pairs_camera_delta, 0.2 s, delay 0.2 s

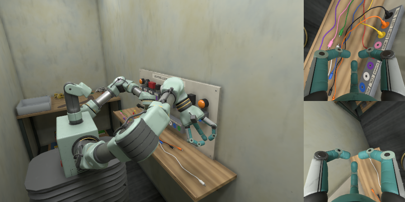R 210 155 645, 53 85 -4, -67 45 59, 23, tips 0 -19 133, 17 9 133, -17 9 132. L -9 131 1219, 3 57 82, -3 -82 57, 22, tips 0 19 133, 17 -9 133, -16 -10 133. Base. Camera 640, -4 -95 -31

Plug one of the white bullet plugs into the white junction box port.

R: position x=+0 y=+0 z=+0 grip=+1 thumb thumb_x=+0 thumb_y=+0 thumb_z=+0 index index_x=+0 index_y=+1 index_z=+0 middle middle_x=+0 middle_y=+0 middle_z=+0 | L: position x=+7 y=+41 z=-19 rotation rx=-1.0 ry=-17.2 rz=-5.7 grip=+1 thumb thumb_x=+0 thumb_y=+0 thumb_z=+1 index index_x=+0 index_y=+0 index_z=+0 middle middle_x=+0 middle_y=+0 middle_z=+0 | base forward=+0 left=+0 turn_left=+0.0
